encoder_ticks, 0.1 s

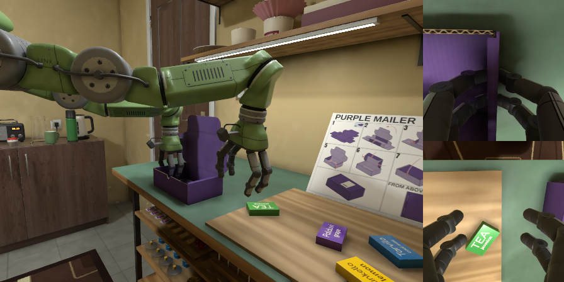R joints 29 28 42 30 60 -133 -67, 571 -417 951, 0 21 -98, 1 98 21, 76, tips 19 -46 147, 18 46 146, -18 45 147, -18 -46 147. L joints -25 36 23 31 35 -109 -31, 596 -43 870, 0 0 -100, 1 100 0, 3, tips 19 8 143, 18 -11 144, -18 -10 144, -18 9 144. Torso joints 762. Base. Camera 159 -803 1136, 63 76 -16, 77 -64 1
2378,2370,2524,2387,2730,533,1285,76,19,-46,147,18,46,146,-18,45,147,-18,-46,147,1763,2453,2307,2405,2445,811,1697,3,19,8,143,18,-11,144,-18,-10,144,-18,9,144,762,0,0,2048

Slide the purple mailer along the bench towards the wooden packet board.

2378,2371,2523,2387,2729,534,1284,77,19,-47,147,18,46,146,-18,46,147,-18,-46,147,1763,2458,2305,2402,2444,811,1697,3,19,9,143,18,-12,144,-18,-11,144,-18,10,144,761,0,0,2048
